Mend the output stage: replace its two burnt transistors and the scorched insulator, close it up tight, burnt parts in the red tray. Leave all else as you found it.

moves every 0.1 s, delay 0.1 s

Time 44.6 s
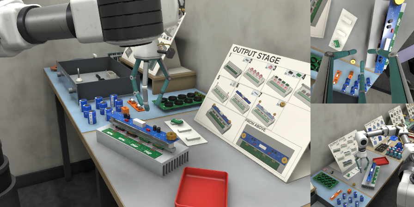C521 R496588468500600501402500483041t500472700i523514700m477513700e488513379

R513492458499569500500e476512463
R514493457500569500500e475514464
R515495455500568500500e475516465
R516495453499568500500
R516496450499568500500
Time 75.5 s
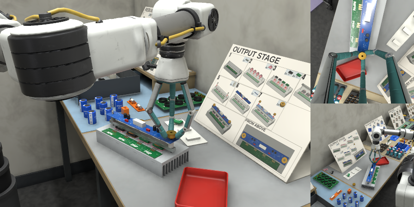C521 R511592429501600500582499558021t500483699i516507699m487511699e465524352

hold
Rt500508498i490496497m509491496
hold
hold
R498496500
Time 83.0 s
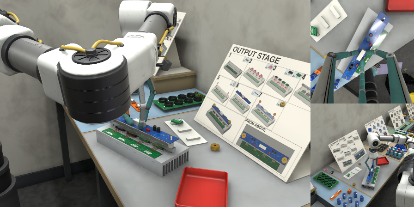C521 R488594449500600500432500427024t500482700i516509700m484509699e477537363

Rt500505500m504498500
Rt500502499i496498499m503499499
Rt500506497i492495496m507496497
Rt500510496i487492494m511493495
Rt500511496i489492495m510492496
Rt500512496i493492497m507493497
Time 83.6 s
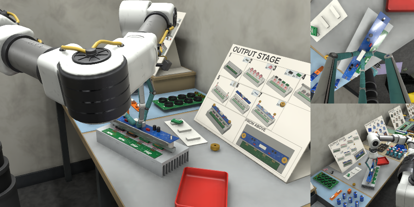C521 R488594449500600500432500427013t500485699i508507698m491507698e477537363

Ri497492498m504493498
R498494500t500511497i498491498m503492498
R498490500
R498485501
R499484501
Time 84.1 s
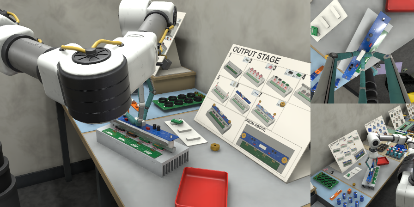C521 R488592449500600500432500427010t500484699i507506697m492506697e477537363

R499487501i498491498m502492498
hold
Ri492493497m507494497
hold
hold
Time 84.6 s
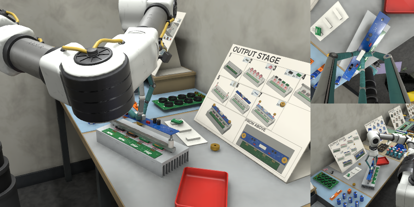C521 R488588449500600500432500427010t500484699i506506697m493506697e478537364

R508495496
R519492491501501500500
R534492484i495492497m505493497
R544496480501502499500
R551499477501502498500
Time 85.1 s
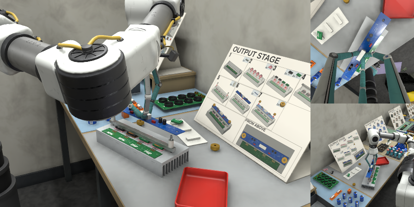C521 R494587446500600500431500428009t500484699i505507697m493506697e476535362

R553502476
R553504475501502498500
R553506476501502497500i495491497
R553508476501502497500
R552511476501502497500
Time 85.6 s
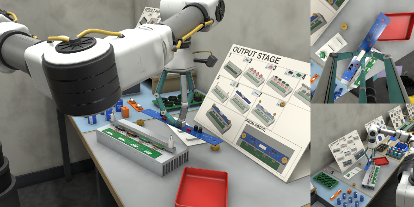C521 R520589435502600502429503430009t500484699i505506697m494506697e473532359

R551517477501502497500
R548522478501502498500i496490497m504492498
R543530480501502498500
R537537483501502498500
R526543487
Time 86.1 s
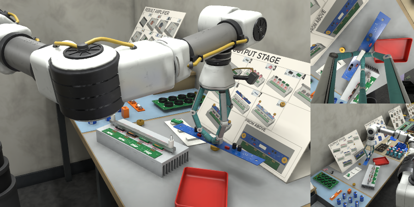C521 R542599426503600504427505432009t500484699i506506697m494506697e475536361

R515542493500501498500
R506532497
R501519499t500509497i497493498m503494498
R499508500t500503499i499498499m501498499
Rt500499500i501500500m499500500
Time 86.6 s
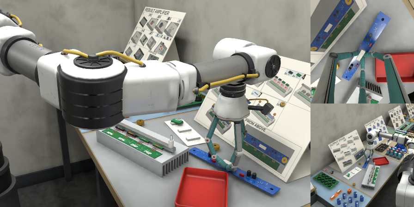C521 R548614423505600504426507433009t500484699i506506697m494506697e476539362

Rt500499500i501501500m499501500
Rt500499500i502501500m498501500
Rt500498500i503501500m497501500
Rt500495500i507503501m493503501
Rt500495500i509503501m492503501
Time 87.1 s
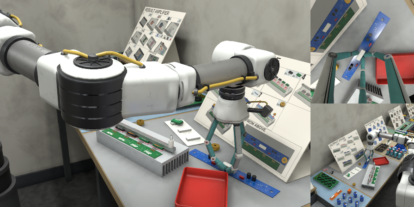C521 R548614423505600504426507433016t500480700i509508697m491508697e476539362

Rt500498500i508503502m492503502
Ri506502501
Rt500501500m497501501
hold
Rm498501500
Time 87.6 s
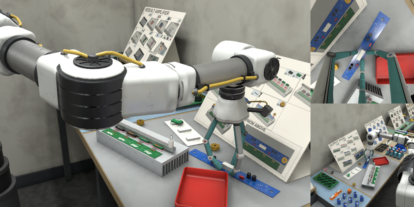C521 R548614423505600504426507433031t500477700i519511699m482511699e476539362

Rm498501501
Rm498501501
hold
R499498500m498501500
R499492500
R498484500t500503500i499499500m501499500
R497469501t500504499i497497499m505497499
R494457501t500507498i491494497m510494497
R488449502499500501500t500501500i501500500m499500500
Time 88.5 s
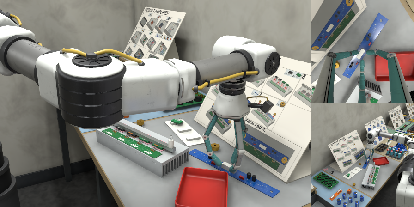C521 R548610423505600504426507433028t500480699i518510699m482511699e476538362

R479448504t500503500i498499500m503498500
R468454506499500502500t500497501i503502502m497502502
R458462507498500502500i501501501m499501501
R450472508498500503500
R445482510498500503500
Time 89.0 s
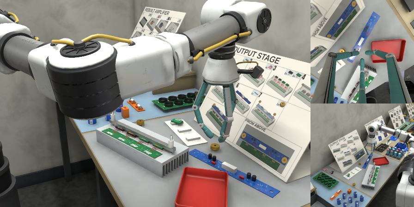C521 R536588425504600503426505433024t500481699i516509699m484509699e473531358

R443492510
R444499509499500503500
R454506507
R467511506
R482510504
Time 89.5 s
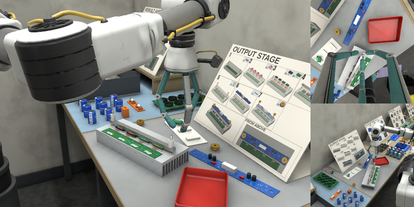C521 R513587428501600500426501433025t500480699i516510699m484510700e466524352

R492505502500500501500
hold
hold
hold
hold
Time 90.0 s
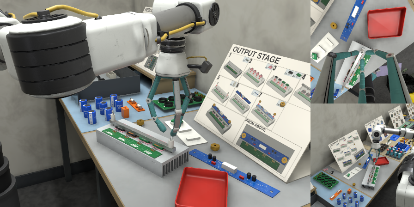C521 R510589429500600500426500433025t500480699i516510699m484510700e465523352

hold
R498505501
R498510501
R498514500
R499513500
R498512500
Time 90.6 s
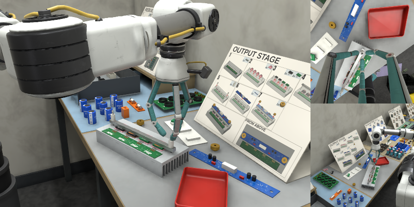C521 R510594429500600500426500433025t500480699i516510699m484510700e465523352

R498511501
R499509501
R499506501
hold
hold
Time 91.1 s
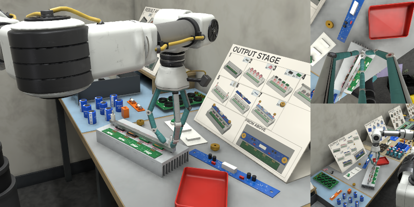C521 R510598429500600500426500433025t500480699i516510699m484510700e465523352

hold
Rt500504500i496498500m504497500
hold
Rt500504500i496498500m504497500
Rt500504500i496498500m505498500
Rt500504500i496498500m505498500
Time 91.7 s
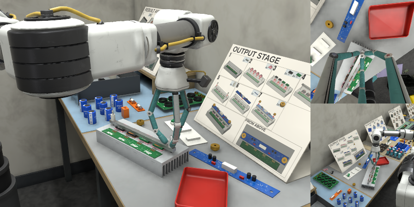C521 R510598429500600500426500433014t500486699i512507699m489506700e465523352

Rt500504500i496498500m505498500
Rt500501500i499499500m501499499
Rt500504498i494496497m506496497
Rt500505498i493496497m507495497
Rt500506498i493496497m508496497
R499497500
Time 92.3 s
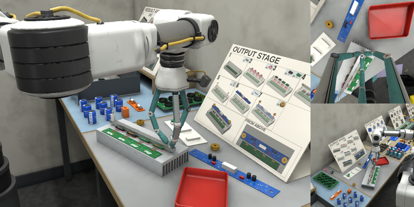C521 R510598429500600500426500433010t500488699i510506699m491505699e465523352

R499493500
R499489500t500505499
R498487501
R498486501
R498485501
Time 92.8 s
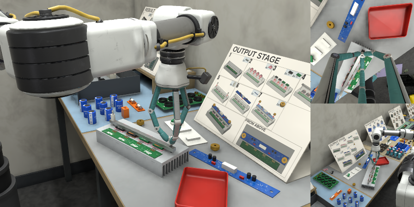C521 R510595429500600500426500433009t500488699i510506699m491505699e465523352

R499484500
R499482500
R499484500
hold
hold
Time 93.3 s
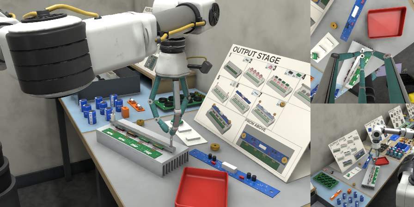C521 R510588429500600501426500433009t500488699i510506699m491505699e465523352

hold
hold
R495498491e490493493
R490499479
R484501464
R480505454
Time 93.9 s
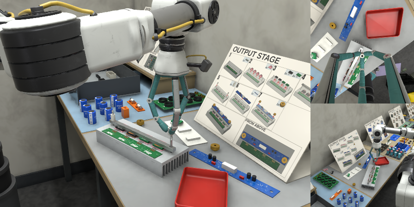C521 R509588426500600500426500433009t500488699i510506699m491505699e463521350

R479513450
R481522452
R484533459
R487542468
R491546479499500501500
